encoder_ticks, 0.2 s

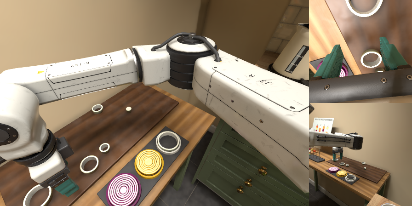R joints 21 85 -92 93 -95 89 -20, 761 223 66, -1 0 -100, 100 3 -1, 70. Torso joints 385. Base. Camera 507 143 460, 56 -45 -69, -63 -78 0
2286,3013,1006,3107,969,3062,1823,70,385,0,0,2048

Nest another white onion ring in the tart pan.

2201,3013,1010,3021,968,3054,1822,70,385,0,0,2048
